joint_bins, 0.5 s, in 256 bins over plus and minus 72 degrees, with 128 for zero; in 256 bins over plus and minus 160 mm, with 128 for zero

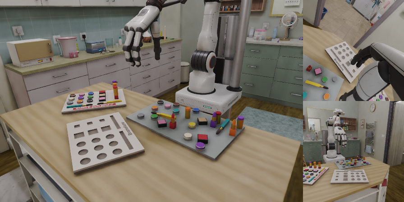R joints 4 -17 111 -14 58 -18, 537 -8 257, -1 0 -100, 100 -4 -1, 102, tips 22 1 178, 34 122 178, 9 127 178, -14 57 94, -30 55 84. Torso joints 423. Base. Camera 1120 524 421, -69 -60 -40, -65 76 -3

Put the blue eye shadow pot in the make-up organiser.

98 127 142 89 123 198 121 128 143 128 128 112 128 128 112 128 128 128 128 128 128 128 128 128 128 128
